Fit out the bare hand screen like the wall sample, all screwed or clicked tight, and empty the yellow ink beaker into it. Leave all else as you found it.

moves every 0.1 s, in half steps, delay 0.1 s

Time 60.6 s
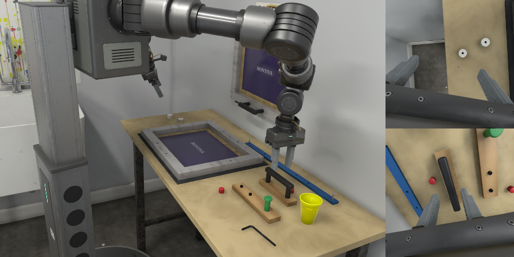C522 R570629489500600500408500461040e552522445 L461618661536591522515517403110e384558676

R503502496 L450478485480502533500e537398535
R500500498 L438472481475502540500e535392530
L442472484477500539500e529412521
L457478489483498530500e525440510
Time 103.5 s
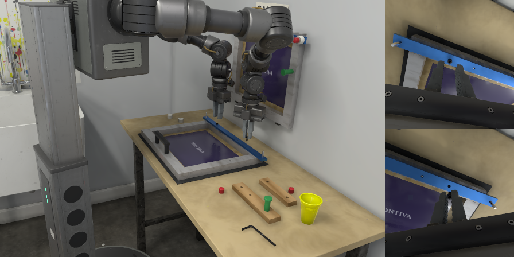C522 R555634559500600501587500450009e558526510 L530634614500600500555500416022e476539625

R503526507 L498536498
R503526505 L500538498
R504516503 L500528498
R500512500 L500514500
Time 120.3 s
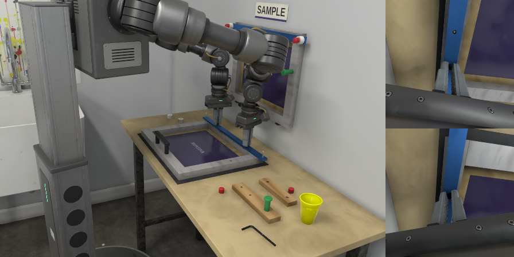C522 R555642560500600500423500436009e555544506 L530642614501600500403500477008e475547620

R500500500500608500500 L498500498500608500500
R500500500500610500500 L498500498500608500500e507476505
R500500500500608500500e498506498 L498502500500608500500
R500500500500600500510 L498502500500602500510
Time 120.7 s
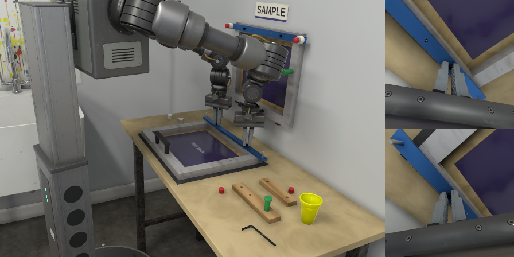C522 R555642560500600500401500511009e554549504 L530642614500600500416500555008e476543620

R500500500500562500507 L498502500500564502508
R500500500500524500500e500498498
hold
R498500500500492500500 L500498500500492498500
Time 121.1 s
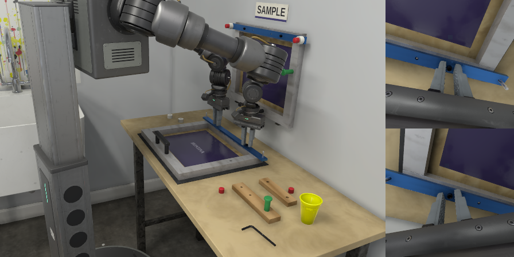C522 R555642560500600500418500557017e553550504 L529642614499600500452500588016e477541620

R498500500500454500500 L500498500500456498500
R500500500500414500500 L500498500500414500500
R500500500500396500500 L500500500500394500500
R498500500500392500500 L500500498500394500500
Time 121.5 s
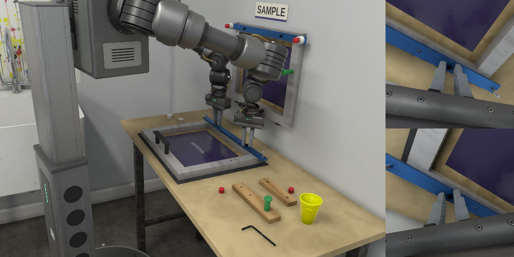C522 R555642560500600500404500527016e554548505 L529642614500600500426500568016e476542620

R500498502500392500500e506472511 L500500500500394500500
R500498500500394500500 L498500500500394500500
R500498500500392500500 L498500500500392500500
R498500500500392500500 L500498500500392500500
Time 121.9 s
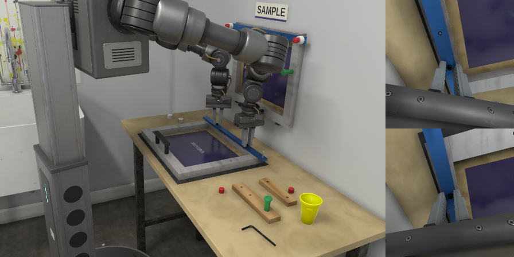C522 R555642560500600500414500450016e555543507 L529642614500600500400500494016e475546620

R500500500500392500500e504474515 L500500500500394500500
R500498500500392500500 L500500500500392500500
R500498500500392500500 L500500500500392500500
R498500500500394500500 L498500500500394500500
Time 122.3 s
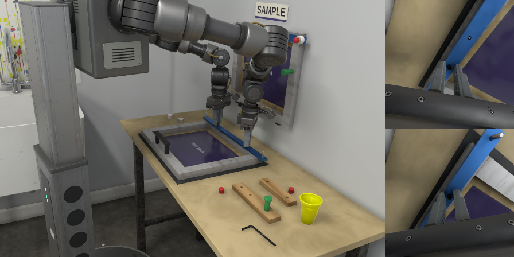C522 R555642560500600500477500403016e556538510 L530642614500600500435500424016e474549619

R500500500500392500500e501472516 L500498500500392500500
R500500500500392500500 L500500500500392500500
R500498500500392500500e500484510 L498500500500392500500
R500498500500400500500e500498498 L500498500500400498500
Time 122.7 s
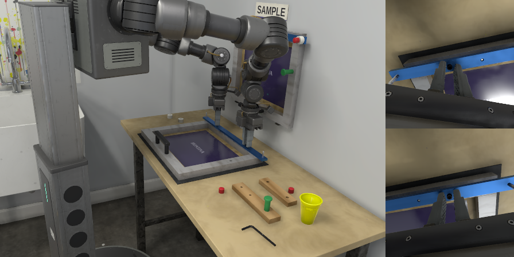C522 R555642559500600500554500416016e556532513 L529642614500600500510500400016e473552619

R500500500500436500500 L500500500500438498500
L500500500500476500500
hold
R500498500500500500484 L500498500500500500484
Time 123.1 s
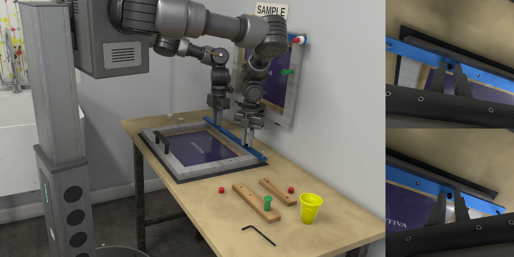C522 R555642560500600500587500451016e556532513 L529642614500600500555500417016e472553619

hold
L500500500
hold
R500500500500508500500 L500500500500508500500
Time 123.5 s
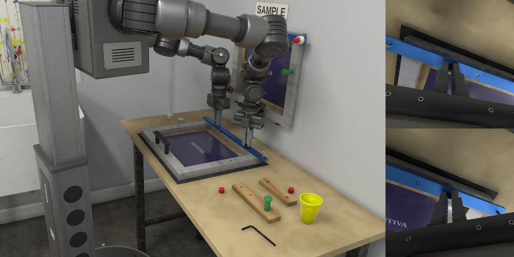C522 R555642560500600500587500451009e556532513 L529641614500600500555500417008e473553619

R500500500500546500500 L500500500500546500500
R500500500500586500500 L500500500500586500500
R500500500500604500500 L500500500500604500500
R500500500500606500500 L500500500500606500500
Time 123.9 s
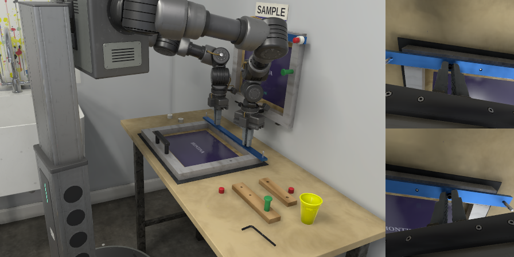C522 R555642560500600500566500425009e556534512 L529641614500600500525500403008e473552619

R500500500500608500500 L500500500500608500500
R500500500500608500500 L500500500500608500500
R500500500500608500500e498520487 L500500498500608500500e506482501
R500500500500606498500 L500500498502606500500
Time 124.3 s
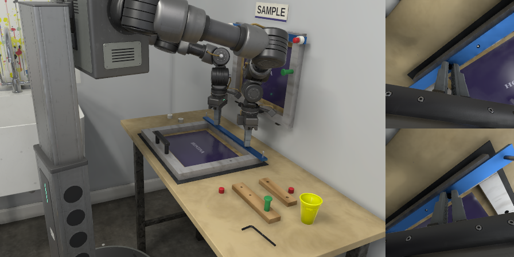C522 R555642560500600499492499400009e556540508 L529642614500600499448500415008e474550619

R500500500500608498500 L500500498502608500500
R500500500500608500500 L498500498500608500500
R500500500500608500500 L498500498500608500500
R500500500500608500500e495518491 L498500498500606500500
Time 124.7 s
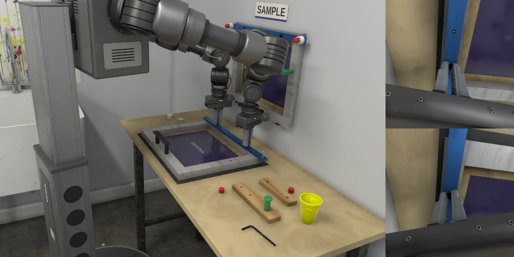C522 R555642560500600499423500436009e555545506 L530642614500600500402500479008e475547620

R500500500502608500500 L498500498500608500500
R500500500500608500500e495514493 L498500498500608502500
R500500500500608500500e498504498 L498500498500608502500
R500500500500600500510 L498502498500600500510
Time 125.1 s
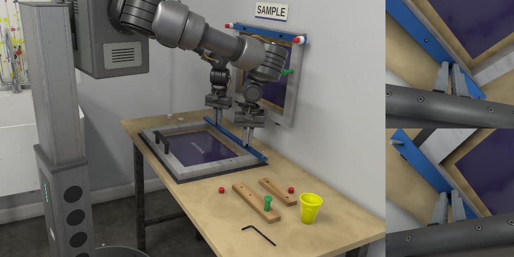C522 R555642560499600500401500511009e554549504 L530642614500600500417500555008e476543620

R500500500500562500507 L496502497500562500508
R500500500500524500500 L496500499500522500500
L498500500
L502498500500500500500
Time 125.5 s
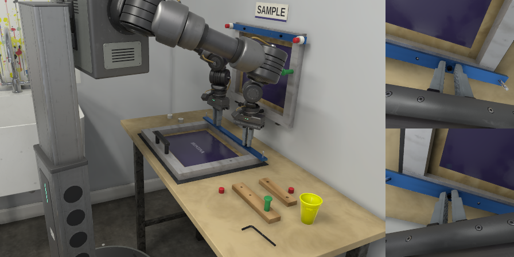C522 R555642560499600500417500556009e553550504 L529642613500600500452500588017e476541621

hold
hold
L500500502
hold
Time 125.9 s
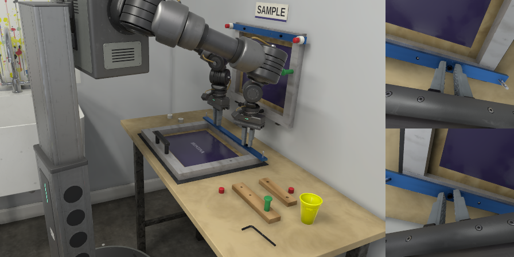C522 R555642559499600500417500557016e553550504 L529642613500600500452500588016e477541620

hold
hold
R500500500500456500500 L500500500500454500500
R500500500500410500500e507478507 L500500500500410500500
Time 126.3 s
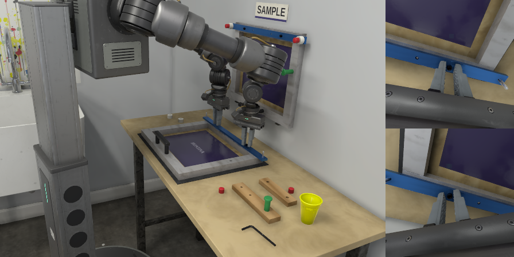C522 R555642560499600500415500553016e553550504 L529642614500600500449500586016e477541621

R498500500500392500500 L500500500500394500500
R500498500500392500500 L500500500500392500500
R500498500500392500500 L498500500500392500500
R500500500500392500500e504476511 L500498500500392500500
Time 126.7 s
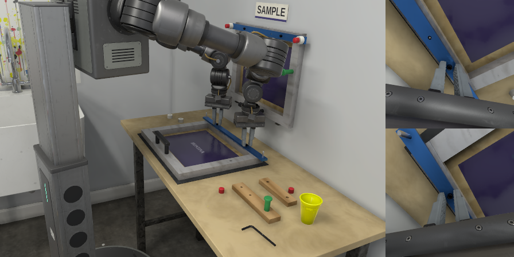C522 R555642560500600500403500478016e555546506 L529642614500600500403500524016e476545620

R500500500500392500500 L500500498500394500500
R498498500500392500500 L500500498500392500500
R498498500500392500500e504474511 L498500500500392500500
R500500500500392500500 L500498502500392500500
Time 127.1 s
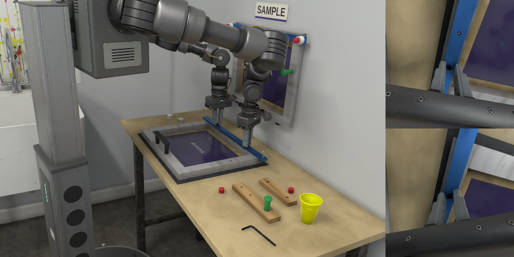C522 R555642560500600499449499414016e555541508 L529642613500600500415500447016e475548619

R500500500500392500500 L500500500500392500500
R500498500502392500500e504474513 L500500500500394500500
R500498500500392500500 L500500498500394500500
R500498500500394500500 L498500500500392500500
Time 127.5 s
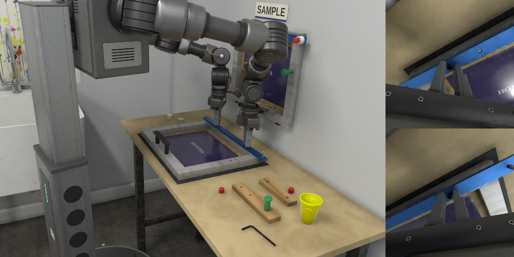C522 R555642559500600500527500404016e556536511 L530642614500600500480500402016e474551619

R500500500500394500500 L498500500500392500500
R500500500500400500500e501490506 L500498502500400498500
R500498500500436500500 L500500500500438500500e498502502
L500500500500478500500
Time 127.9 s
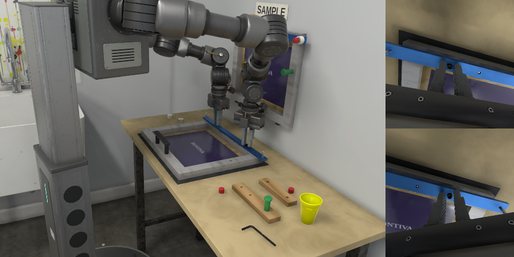C522 R555642560500600500585500447016e556532513 L529642614500600500552500414016e472554620

R500500500
R498502500500500500484 L500500500500500500484
hold
hold
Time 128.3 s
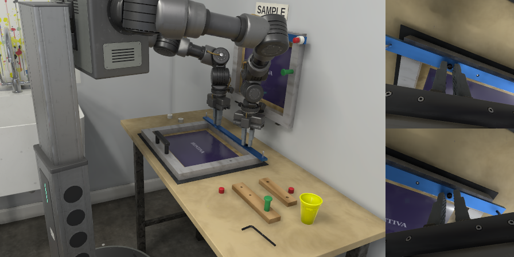C522 R555642559500600500587500451010e556531514 L529642614500600500555500417008e473553619

hold
R500500500500508500500 L500500500500508500500
R500500500500546500500 L500500500500546500500
R500500500500586500500 L500500500500586500500
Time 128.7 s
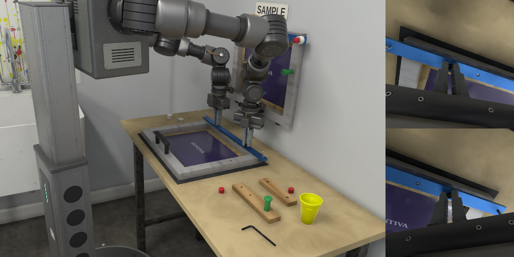C522 R555642559500600500584500445009e556532513 L529642614500600500550500413008e473553619

R500500500500604500500 L500500500500604500500
R500500500500606500500 L500500500500606500500
R500500500500608500500 L500500500500606500500
R500500500500610500500 L500500500502608500500
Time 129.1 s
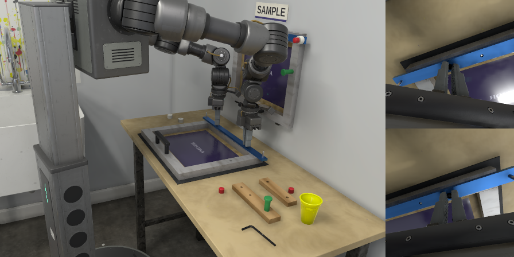C522 R555642560500600499522499403009e556537510 L529642614500600499476499403008e474551619

R500500500500606500500 L500500500502608500500
R500500500500608500500e497516491 L498500500500610500500
R500500500500608500500 L498500498500608500500
R500500500500608498500 L498500498500608500500e505482505
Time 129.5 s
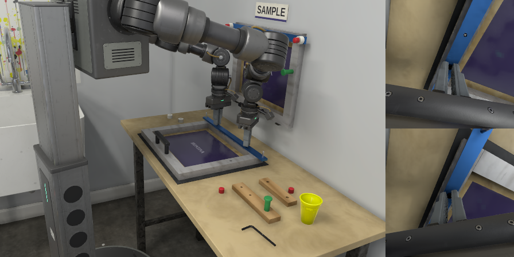C522 R555642560500600500445499416009e555542507 L529642614500600500413500450008e474549619

R500500500500608498500 L498500498500608500500
R500500500500608500500 L498500498500608500500
R500500500500608500500 L498500498500606500500
R500500500500608500500 L498500498500608500500
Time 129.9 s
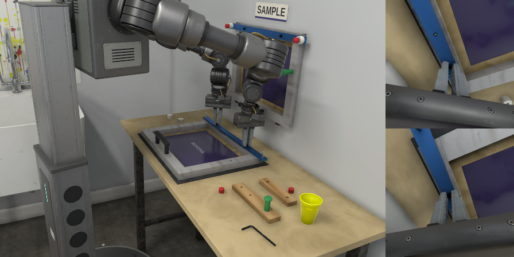C522 R555642560500600499402500482009e554547505 L530642614500600500404500528008e475545620

R500500500500606500500e499504496 L498500498502608500500
R500500500500600500510 L498500500502600500510
R500500498500562500507 L498500500500562502508
R500500500500522500500
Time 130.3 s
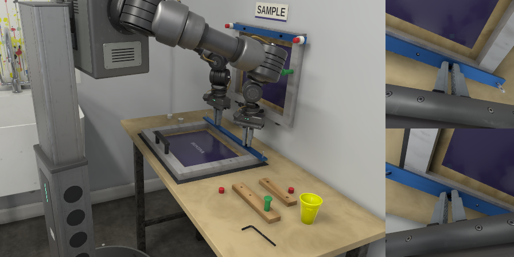C522 R555642560500600500415500553009e553550504 L529642614500600500449500586011e476541621

R498500500 L500498498500502500500
R498500500500492500500 L500500500500492500500
R498500500500456500500e506484503 L500500502500454500500
R500500502502416500500 L500500500500414498500
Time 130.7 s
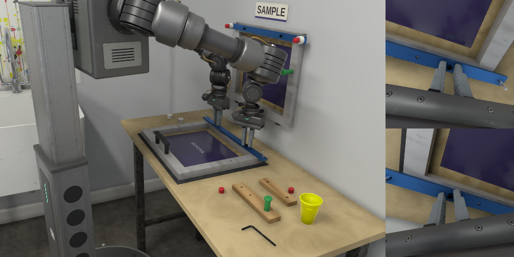C522 R555642559500600500414500551016e553550504 L529642614500600500447500585016e477541620

R500498500500396500500 L500500500500396500500
R498500500500392500500 L500498500500394500500
R500498502500392500500 L498500498500394500500
R500500498500392500500e506472513 L498500502500392500500
